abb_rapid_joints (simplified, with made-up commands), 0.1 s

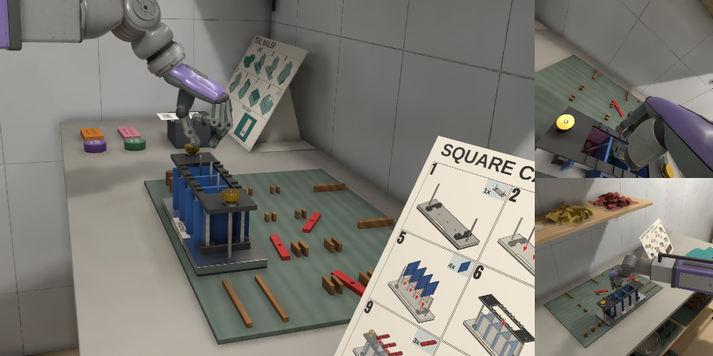R joints -15 88 69 -23 -58 40, 690 121 968, 0 -1 -100, 95 -31 0, 13, tips 15 34 122, 24 62 123, 6 62 123, -9 31 78, -19 33 70. Torso joints 690. Base. Camera 343 -800 1229, 43 84 -32, 90 -44 4
MoveAbsJ [-14.9,87.8,68.6,-23.0,-57.8,40.0], v10, fine, tool0;
g_MoveTo 13.4;
Set_thumb [14.9,33.6,122.1];
Set_index [23.9,61.9,122.7];
Set_middle [6.0,62.1,122.7];
Set_ring [-8.7,31.3,78.3];
Set_little [-18.6,32.5,70.5];
Set_torso [690.4];
Set_base [0.0,0.0,0.0];

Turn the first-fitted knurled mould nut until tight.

MoveAbsJ [-14.4,87.8,66.6,-16.5,-54.1,28.4], v300, fine, tool0;
g_MoveTo 13.5;
Set_thumb [15.0,33.5,122.2];
Set_index [24.1,61.6,123.1];
Set_middle [5.9,62.3,122.7];
Set_ring [-8.8,31.2,77.3];
Set_little [-17.6,32.3,70.4];
Set_base [-0.1,0.1,0.0];
